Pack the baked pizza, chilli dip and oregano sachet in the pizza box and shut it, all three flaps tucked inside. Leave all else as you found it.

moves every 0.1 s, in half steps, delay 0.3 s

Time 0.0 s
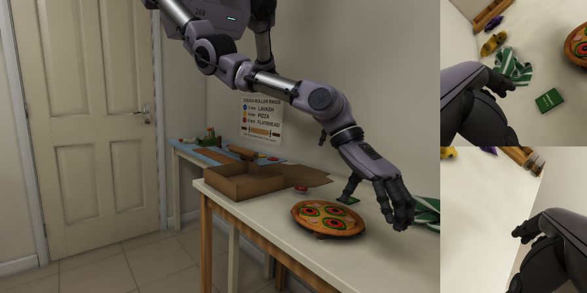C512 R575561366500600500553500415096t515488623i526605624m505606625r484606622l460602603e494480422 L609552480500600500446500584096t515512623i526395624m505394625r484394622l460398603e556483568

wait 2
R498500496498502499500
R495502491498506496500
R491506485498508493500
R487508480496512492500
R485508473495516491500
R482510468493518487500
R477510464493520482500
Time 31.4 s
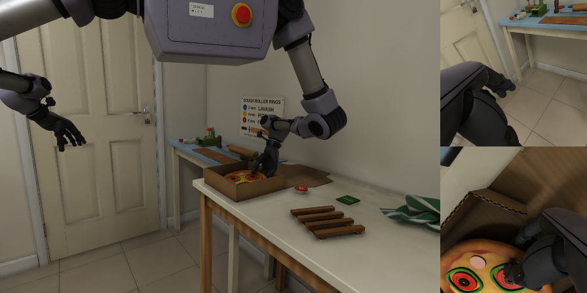C512 R535587499431547445537588530008t516543623i522566625m505567624r487571621l468567610e578525438 L362553473535594499497500400096t515512623i526395624m505394625r484394622l460398603e361487373

R497502497505500494500t500499500m500501500r500502500
R498500499505500494500t500499500i500501500l500501500
R498498499506500492500t500497500i500502500m500503500r500504500l499502500
R498498499510500487500t500489500i501506500m500508500r499507500l499506500
R499500497514500482500t500478500i501511500m500513500r499510501l498508500
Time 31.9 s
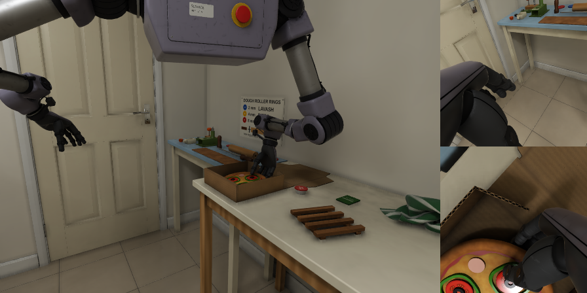C512 R535588499436557450545582536012t515541623i522568625m505568624r487572621l467569610e574527433 L362553473535594499497500400096t515512623i526395624m505394625r484394622l460398603e361487373

R499500497516500479500t500478501i501515500m500518500r499511501l498509499
R499500497516500479500t500482501i501512500m500522500r499512500l498511499
R498500499515500481500t500487500i501510500m500526499r499512500l498509500
R501504498514500482500t500488500i501513500m500528498r499511499l498509500
R501506498512500483500t500490500i501515500m500527498r499511499l499506499
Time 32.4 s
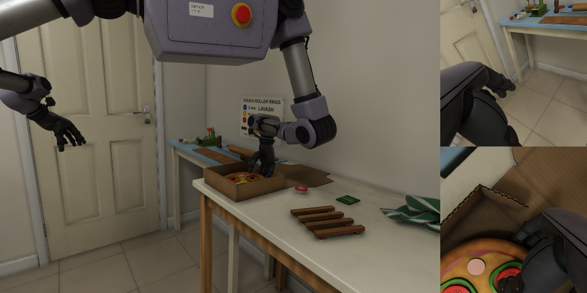C512 R535587499446573458557568546048t515518624i524581625m505581624r486585622l465580609e564530426 L362553473535594499497500400096t515512623i526395624m505394625r484394622l460398603e361487372

R501508498512500483500i501515499m500526498r499512499l499503500
R501510498511500485500i501515498m500523498r499511499
R503510499510500487500i501515498m500521498r499509500l500500501
R504512500509500489500i501513498
R506512501507498490500i501510498m500517499r500502500
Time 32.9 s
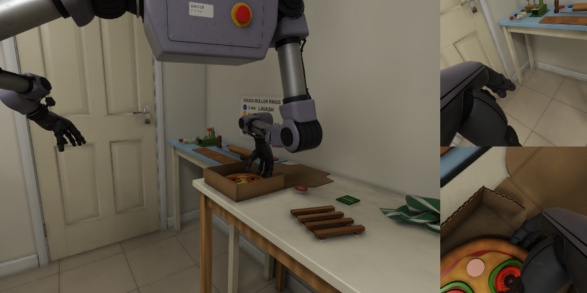C512 R535587499459585468567552553074t515505624i525591626m505597623r485599621l463590608e552532420 L362553473535594499497500400096t515512623i526395624m505394625r484394622l460398603e361487372

R508512501506498492500m500514500r500499500
R507512503504500495500i501506498m500512500r500495500
R505510502503500499500i500502499m500511500r501494501
R503510499500500500500i500499500m500512500r501494501
Ri500497501m500512500r500495500
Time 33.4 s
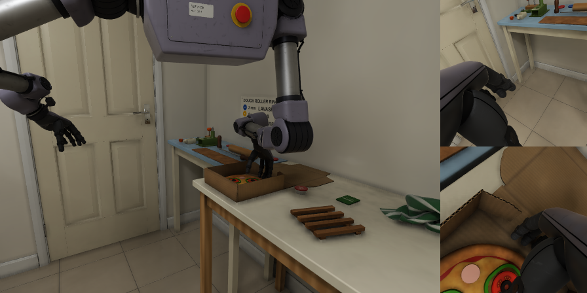C512 R536588500468591475572541557082t515504624i526602624m505600625r484603621l463588609e546532416 L362553473535594499497500400096t515512623i526395624m505394625r484394622l460398603e361487373

R501508498i499493501m500512499r500496500
Ri499492501m500511499r500497500
Ri499493501r500497500
Ri499495500m500510499r500497500
Ri500496500r500497500
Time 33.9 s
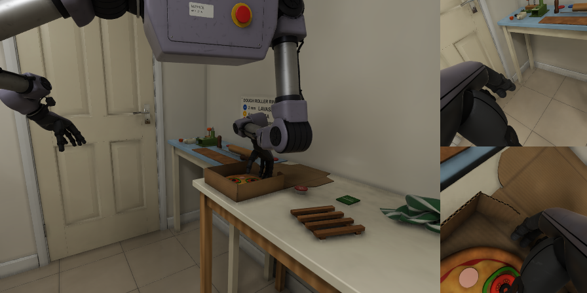C512 R537588501469592476572539557078t515504624i525596625m505599625r485595622l463588609e546532416 L362553473535594499497500400096t515512623i526395624m505394625r484394622l460398603e361487373

Ri500497500m500509499r500497500
Rr500497500
R501500498
R501482498m500508500
R501462498m500506500
R502444501m500494500
R503432503501498498500m500489500
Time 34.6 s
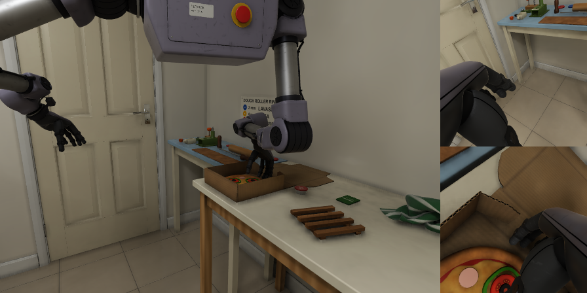C512 R537587500469592476572540557077t515504624i524590625m505604625r485590622l463588609e546532416 L362553473535594499497500400096t515512623i526395624m505394625r484394622l460398603e361487373

R505424504503498497500m500489500
R506430507503494497500m500492500
R506446511505486498500m500495500
R508466517504476500500
R509486519506468501500m500497500
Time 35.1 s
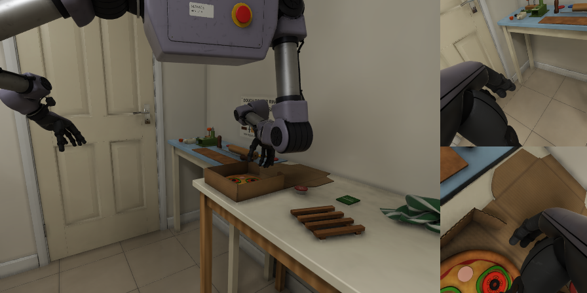C512 R538571501470592477572538558073t515504624i524590625m505596625r485590622l463588609e546532418 L362553473535594499497500400096t515512623i526395624m505394625r484394622l460398603e361487373

R512498523508464501500m500497500
R512502523508462501500
R512502523508464501500
R510502522511464500500
R510502522511462500500
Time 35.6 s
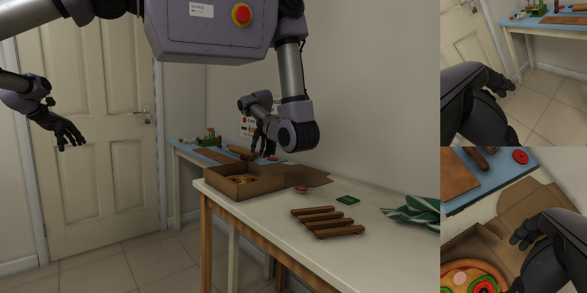C512 R540565505475594476557535574071t515504624i524590625m505591625r485590622l463588609e554532420 L362553473535594499497500400096t515512623i526395624m505394625r484394622l460398603e361487373

R510502522510462502500
R512502523508464501500
R512504523508464501500
R510504522508464501500
R510502522510464502500
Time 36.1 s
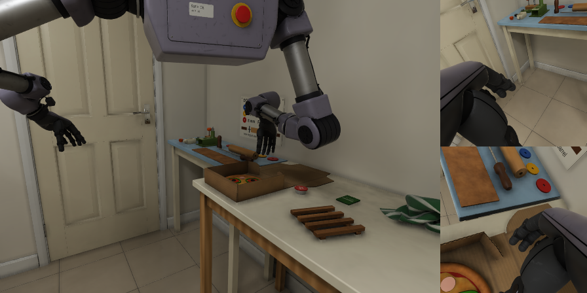C512 R543566511484596476526527593070t515504624i524590625m505590625r485590622l463588609e572527424 L362553473535594499497500400096t515512623i526395624m505394625r484394622l460398603e361487373

R512502523510464502500
R512502523510462502500
R512502523508462501500
R510502522508464501500
R510502522510464502500
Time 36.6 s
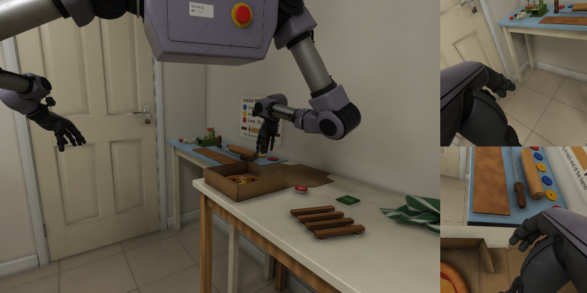C512 R546567517490597479494520598070t515504624i524590625m505590625r485590622l463588609e587519429 L362553473535594499497500400096t515512623i526395624m505394625r484394622l460398603e361487373

R511502520511464500500
R513502521509464500500
R512502523508462501500
R512502523510462502500
R512502523510464502500
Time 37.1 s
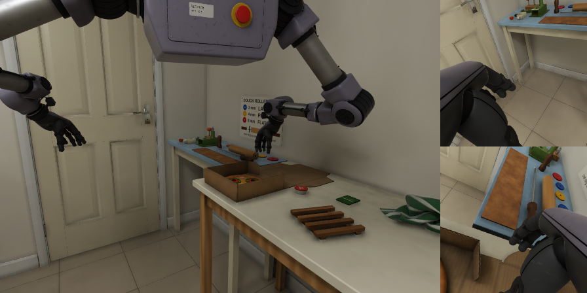C512 R549567523495599484464513593070t515504624i524590625m505590625r485590622l463588609e596513434 L362553473535594499497500400096t515512623i526395624m505394625r484394622l460398603e361487373

R510502522508464501500
R510502522508464501500
R512502523508462501500
R513502521508462501500
R513502521508462501500
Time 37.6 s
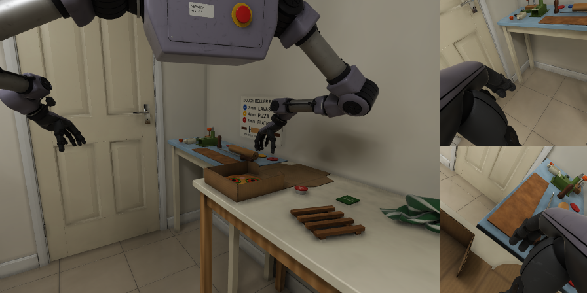C512 R552568529499600492433505574070t515504624i524590625m505590625r485590622l463588609e604505444 L362553473535594499497500400096t515512623i526395624m505394625r484394622l460398603e361487373

R513502521509464500500
R510502517508470501500
R504500511504482500500
hold
R500502500500500500500
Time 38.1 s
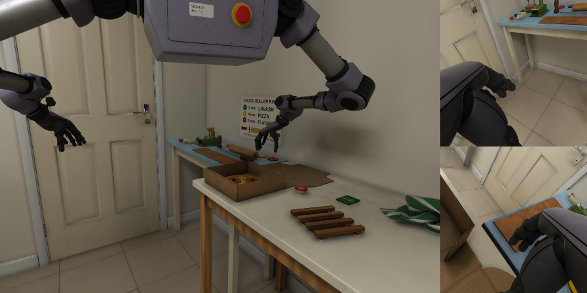C512 R555568534500600498414501551070t515504624i524590625m505590625r485590622l463588609e605503450 L362553473535594499497500400096t515512623i526395624m505394625r484394622l460398603e361487373

hold
hold
B500501497
B498505488
B497512474
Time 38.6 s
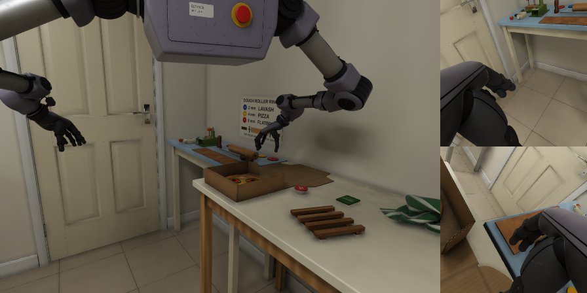C512 R556569536500600501410499544070t515504624i524590625m505590625r485590622l463588609e604503452 L362553473535594499497500400096t515512623i526395624m505394625r484394622l460398603e361487373

R499500497 B495519459
B494525447
B493529436
B493532429
B493535424
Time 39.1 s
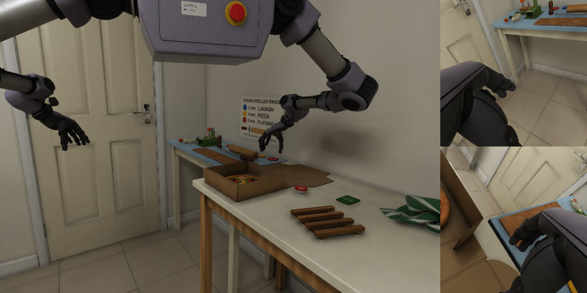C512 R562568526499600501415499552070t515504624i524590625m505590625r485590622l463588609e602503435 L363553481534594496489500401096t515512623i526395624m505394625r484394622l460398603e352487383

B493536423
B493535425
B493532431
B493528438
B494523448
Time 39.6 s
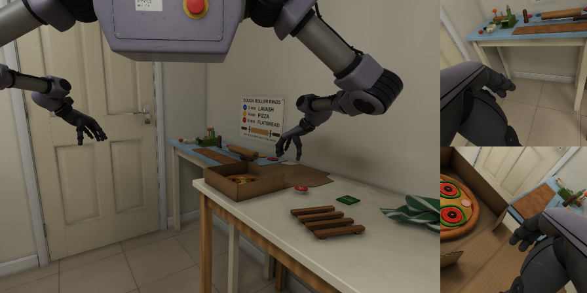C512 R573568499499600501429499571070t515504624i524590625m505590625r485590622l463588609e592503404 L369553501532594488466500406096t515512623i526395624m505394625r484394622l460398603e336487406

B496517461
B498511475
hold
hold
hold
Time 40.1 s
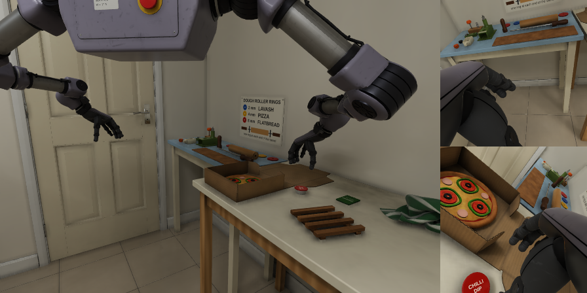C512 R577569473500600501445499584070t515504624i524590625m505590625r485590622l463588609e576503376 L378553516529594481447500415096t515512623i526395624m505394625r484394622l460398603e327487430

hold
hold
R500536500
R500572498
R494586499
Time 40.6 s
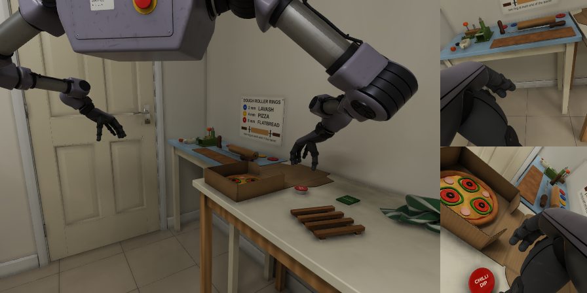C512 R577568471500600501447499585070t515504624i524590625m505590625r485590622l463588609e575503374 L379553518529594481446500416096t515512623i526395624m505394625r484394622l460398603e326487433

R496576501
R500560500
R500548500
R500538498
R500532500
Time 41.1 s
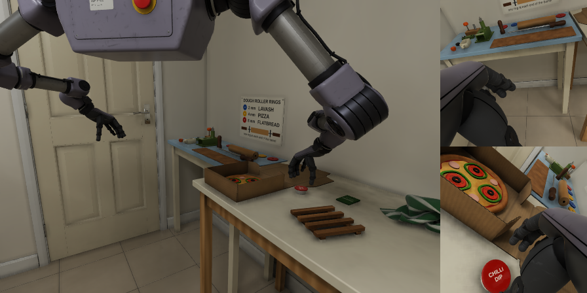C512 R577585471499600501447499585070t515504624i524590625m505590625r485590622l463588609e563516380 L379553518529594481446500416096t515512623i526395624m505394625r484394622l460398603e326487433

R500518500
hold
hold
R500500500t500501500i500498500m500498500r500498500l500499500
Rt500505500i499495500m500495500r500495500l501496500
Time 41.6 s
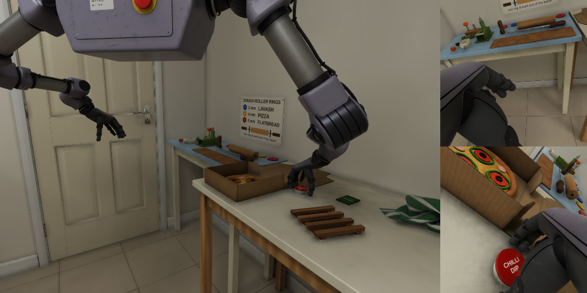C512 R577593471500600501447499585070t515504624i524590625m505590625r485590622l463588609e560519382 L379553518529594481446500416096t515512623i526395624m505394625r484394622l460398603e326487433

Ri499495500l501496500
Rt500505500i499495500m500495500r500495500l500499499
Rt500504500i499495500m500495500r500495500l500502498
Rt500504500i500495500m500495500r500495500
Rt500504500i500495500m500495500r500495500
Rt500504500i500495500m500495500r500495500l500499499
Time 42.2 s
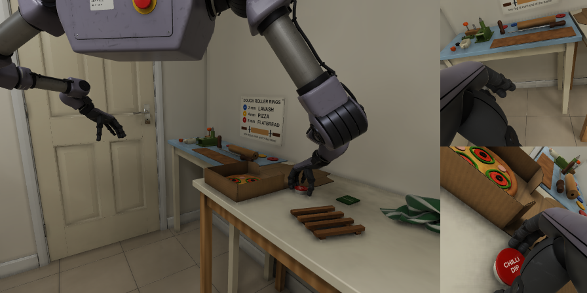C512 R577593471500600501447499585060t515509624i524584625m505585625r486585622l465580611e560519382 L379553518529594481446500416096t515512623i526395624m505394625r484394622l460398603e326487433

Rt500504500i500495500m500495500r500495500l501495500
Rt500504500i500495500m500495500r500495500l501494500
Rt500504500i500495500m500495500r500495500l501494500
Rt500504500i500495500m500495500r500495500l501495500
Rt500504500i500495500m500495500r500495500l501495500
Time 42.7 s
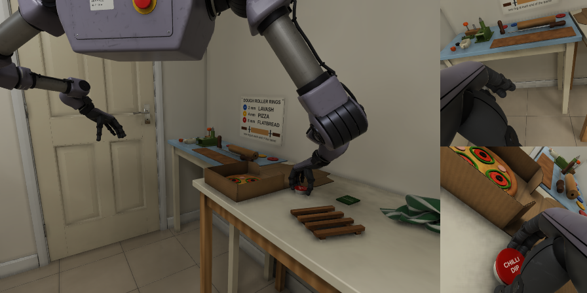C512 R577593471500600501447499585046t515515624i523576625m505576625r487576622l465580609e560519382 L379553518529594481446500416096t515512623i526395624m505394625r484394622l460398603e326487433

Rt500499500i500501500m500495500r500495500l501495500
Rt500503500i500499500m500500499r500495500l501494500
Rt500509498i500496499m500500499l501495500
Rt500513498i500494499m500500499
Rt500509499i500495499m500498500
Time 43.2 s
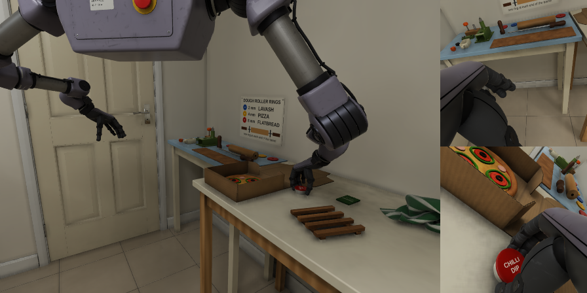C512 R577593471500600501447499585039t515517625i523572626m505570625r487569622l467572609e560519382 L379553518529594481446500416096t515512623i526395624m505394625r484394622l460398603e326487433

Rt501508499i500494499m500497500
R500490500m500496499
R500478500t502510499i499492499m500495499r500499500l500498500
R502460500
R502444500t501511498
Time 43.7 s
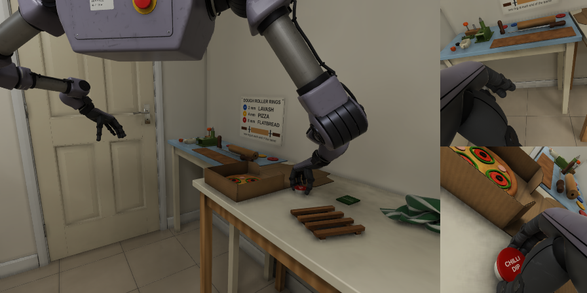C512 R577593471500600501447499585037t515520624i523572625m505572625r488566622l468568609e560518382 L379553518529594481446500416096t515512623i526395624m505394625r484394622l460398603e326487433

R502432500
R502426498t501512498i499492498
R500422500t501512498
R500428500i499491498
R500454500t502514498m500495499
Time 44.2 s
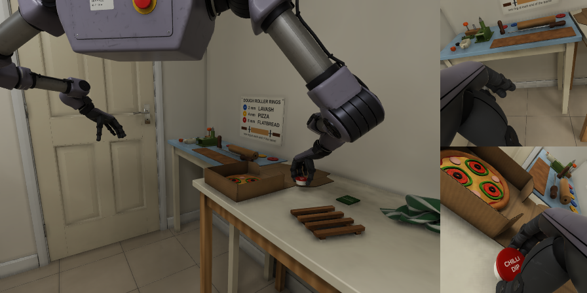C512 R577580470500600501447499585036t515520624i523572626m505571625r488565622l468566609e568510376 L379553518529594481446500416096t515512623i526395624m505394625r484394622l460398603e326487433

R500482500
R498498500
Rt501514497
R494500501
R458502505500494500500
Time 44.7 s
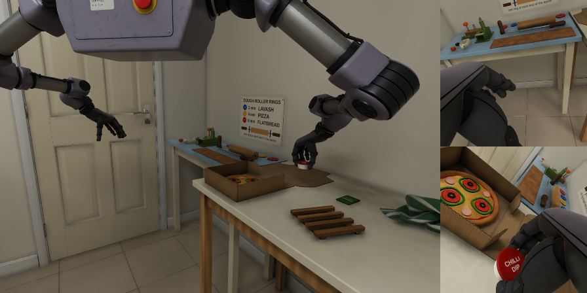C512 R577568470500600501447499585036t515520624i523571626m505571625r488565622l468566609e575502374 L379553518529594481446500416096t515512623i526395624m505394625r484394622l460398603e326487433

R419502510500490500500
R395502513500488500500
R393502514500488500500
R393502516500486500500
R393502516500486500500
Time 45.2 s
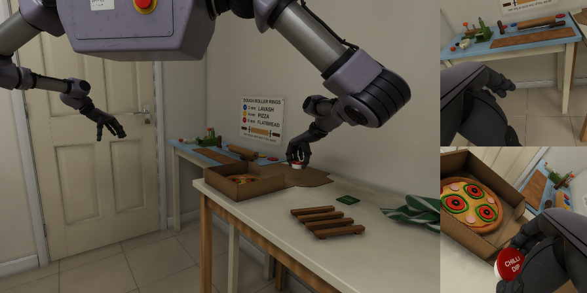C512 R566569472500600501443499582036t515520624i523571626m505571625r488565622l468566609e566512374 L379553518529594481446500416096t515512623i526395624m505394625r484394622l460398603e326487433

R395502515500486500500
R395500513500486500500
R393500514500486500500
R397504513498488500500
R411516513498490500500
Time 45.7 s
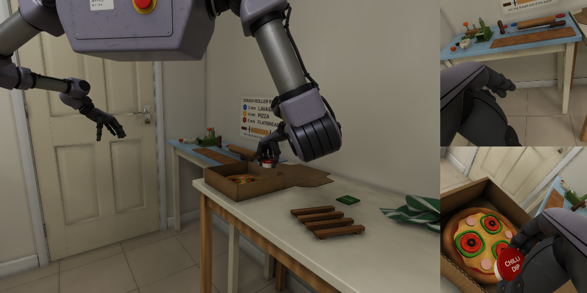C512 R539569476500600501433499575036t515520624i523571626m505571625r488565622l468566609e536530382 L379553518529594481446500416096t515512623i526395624m505394625r484394622l460398603e326487433

R433530511500492500500
R460554505500494500500
R486570500
R500568498
R502556500
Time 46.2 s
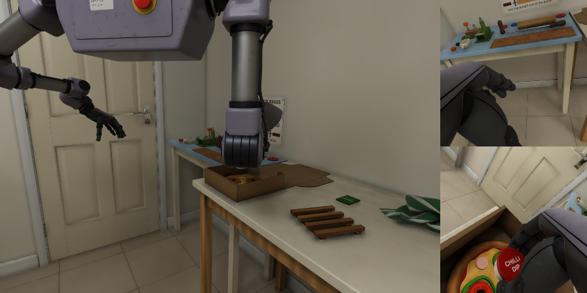C512 R517573479500600501427499568036t515520624i523571626m505571625r488565622l468566609e507535390 L379553518529594481446500416096t515512623i526395624m505394625r484394622l460398603e326487433

R500538502
R500530502t502510499i499493499m500496499
R500516500t501503500i500498500m500499500
Rt500499500i500501500m500501500
Rr500501500l500501500
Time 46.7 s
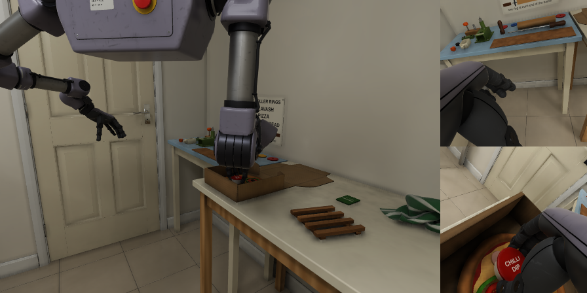C512 R516588479500600500426500568036t515520624i523571626m505571625r488565622l468566609e507535390 L379553518529594481446500416096t515512623i526395624m505394625r484394622l460398603e326487433

Ri500501500m500501500r500502500l500502500
Rt500499500i500501500m500501500
Rt500497500i500503500m500503500r500504500l499504500
R500500500t500493500i501508500m500508500r499509500l498508500
Rt500492500i501512500m500509500r499512500l497514500
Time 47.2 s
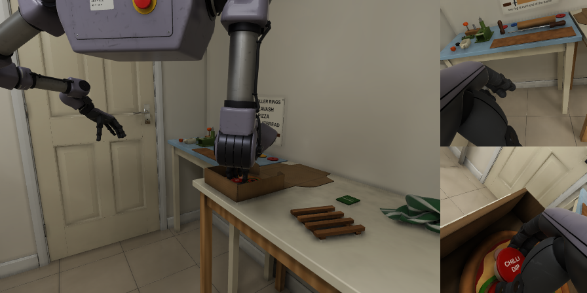C512 R516589479500600501426499568039t515518624i523573626m505572626r488566622l468567609e507535390 L379553518529594481446500416096t515512623i526395624m505394625r484394622l460398603e326487433

Rt500495500i501511499r499512500
Rt500499500i500504500m500505500r499508500
Ri500499500l499503500
R500498500t500499500m500503499r500502500
R500486500t500496500i500502500m500506499r500505500l499504500
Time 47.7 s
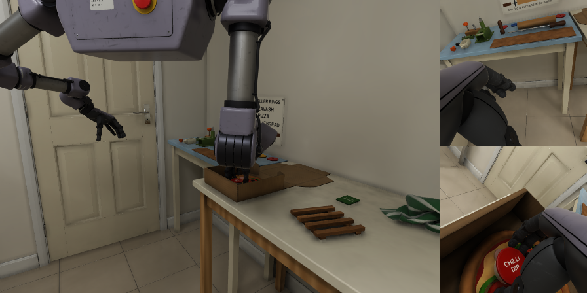C512 R516589479500600501426499568058t515511624i524585625m505582626r486581622l465581609e507535390 L379553518529594481446500416096t515512623i526395624m505394625r484394622l460398603e326487433

R500468500t500493500i501506500m500507500r499507500l499504500
R500448500m500505500
R500434500i500503500
R500420500
R500418500
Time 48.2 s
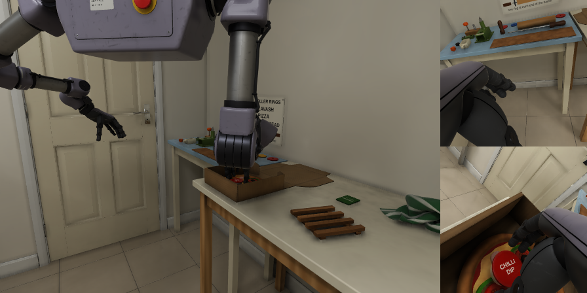C512 R516583479500600501426499568068t515506624i524589626m505589625r486588622l464587609e507535390 L379553518529594481446500416096t515512623i526395624m505394625r484394622l460398603e326487433

R500444500
R500476500
hold
hold
hold
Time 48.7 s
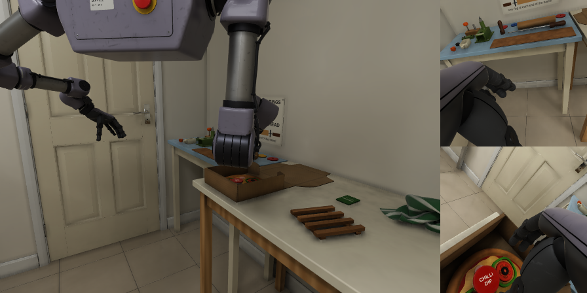C512 R516568479500600501426499568070t515504624i524589626m505590625r485589622l464587609e506535392 L379553518529594481446500416096t515512623i526395624m505394625r484394622l460398603e326487433

hold
Ri500501500m500499500
Rt500496500i501505500m500488498r501493499l500499501
Rt500490500i501510500m500469483r502472490l504482501
Rt500486499i501513499m500457461r503454467l509457488
Rt500487499i501511499m500468455r503460452l510451463
Rm500485468r501481458l505470451
Rr500496476l501493463
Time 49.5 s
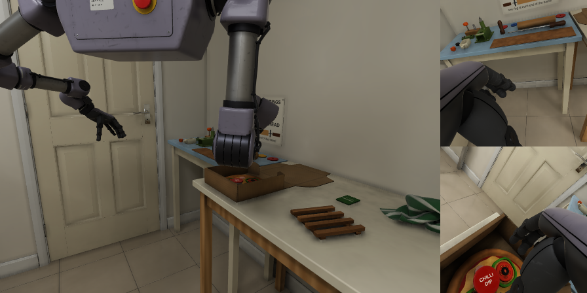C512 R516568479500600501426500568070t515500624i525594626m505576621r486579620l464583610e506535392 L379553518529594481446500416096t515512623i526395624m505394625r484394622l460398603e326487433

Rm500499495l499501485
Rr500499496l500501496
Rl500500498
hold
hold
